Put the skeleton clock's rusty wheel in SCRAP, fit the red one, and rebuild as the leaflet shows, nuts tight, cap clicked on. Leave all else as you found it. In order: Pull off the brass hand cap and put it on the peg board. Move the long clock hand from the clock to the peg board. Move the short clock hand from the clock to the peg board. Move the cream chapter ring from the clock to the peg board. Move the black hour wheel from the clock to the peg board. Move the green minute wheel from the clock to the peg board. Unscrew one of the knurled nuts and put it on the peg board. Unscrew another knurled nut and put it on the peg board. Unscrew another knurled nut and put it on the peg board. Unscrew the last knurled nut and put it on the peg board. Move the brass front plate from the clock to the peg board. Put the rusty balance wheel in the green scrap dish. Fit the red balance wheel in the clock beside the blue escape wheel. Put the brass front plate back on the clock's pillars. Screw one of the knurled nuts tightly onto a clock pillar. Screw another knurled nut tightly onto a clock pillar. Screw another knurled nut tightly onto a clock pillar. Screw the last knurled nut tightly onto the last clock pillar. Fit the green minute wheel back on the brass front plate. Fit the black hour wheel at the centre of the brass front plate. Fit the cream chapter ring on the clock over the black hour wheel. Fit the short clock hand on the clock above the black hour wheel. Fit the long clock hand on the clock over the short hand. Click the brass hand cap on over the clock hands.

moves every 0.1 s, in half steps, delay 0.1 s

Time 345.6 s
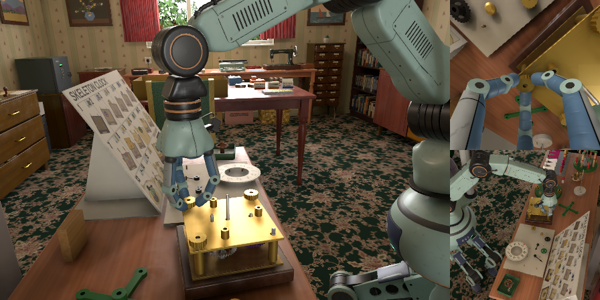C519 R483568377500600500539501408019t500483646i516509646m486509646e559477409

R500498500500614500500
R500498500500614500500
R500498500500614500500
R500498500500612500500
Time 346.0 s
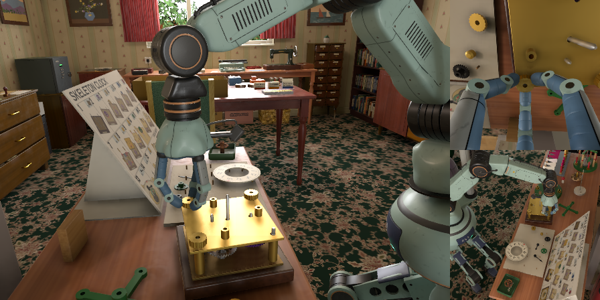C519 R483568377500600500457500410019t500483646i516509646m486509646e559477409

R500498500500612500500
R500498500500600500500
R500498500499588498500
R500498500500582500500
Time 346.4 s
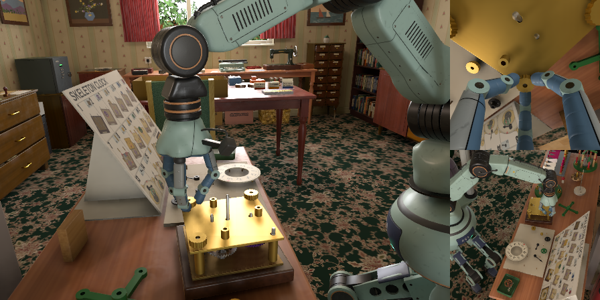C519 R483568377500600501405500468019t500483646i516509646m486509646e559477409

R500498500500580500500
R499498498500578500500i482491490m516488490
R500498500500580500500
R500498500500580500500
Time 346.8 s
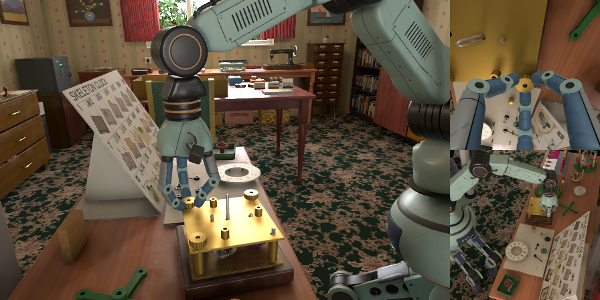C519 R483568377500600500404500527019t500483646i516509646m485509646e559477409

R500498500500580500500
R500498500500580500500
R500498500500578500500
R500498500500578500500
